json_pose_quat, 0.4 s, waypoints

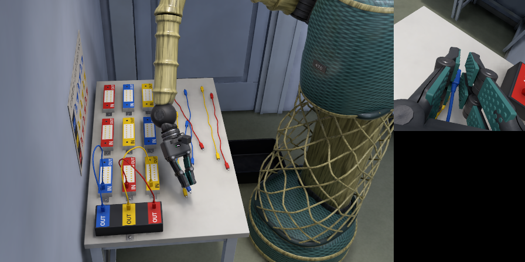R 789 28 91, 11 79 -61, 99 -14 1, 11. Camera 1385 809 1219, -46 -58 -68, -81 59 4
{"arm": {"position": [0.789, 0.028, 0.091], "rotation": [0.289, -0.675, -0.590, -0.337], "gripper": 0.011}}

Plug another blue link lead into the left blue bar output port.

{"arm": {"position": [0.778, -0.046, 0.107], "rotation": [0.198, -0.642, -0.719, -0.178], "gripper": 0.000}}
